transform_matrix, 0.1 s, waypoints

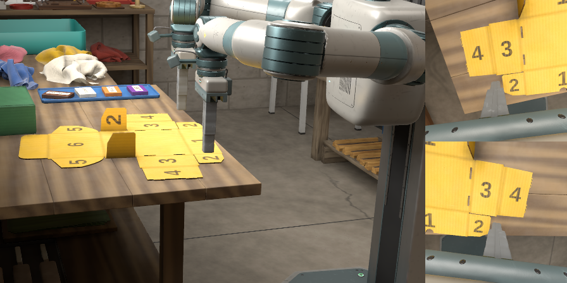R 501 -205 47, 1 -3 -100, 0 -100 3, 0. L 500 162 47, 2 3 -100, 1 -100 -3, 0. Base. Camera 816 1655 549, -20 -93 -30, -98 20 3
right matrix: 1.000 0.001 0.010 0.501 0.001 -0.999 -0.033 -0.205 0.010 0.033 -0.999 0.047; gripper: 0.000
left matrix: 1.000 0.007 0.015 0.500 0.006 -0.999 0.032 0.162 0.016 -0.032 -0.999 0.047; gripper: 0.000
base: 0.000 0.000 0.000

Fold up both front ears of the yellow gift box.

right matrix: 1.000 0.002 0.003 0.490 0.002 -0.999 -0.037 -0.206 0.003 0.037 -0.999 0.046
left matrix: 1.000 0.007 0.001 0.489 0.007 -0.999 0.040 0.165 0.001 -0.040 -0.999 0.048
base: 0.000 -0.001 0.001
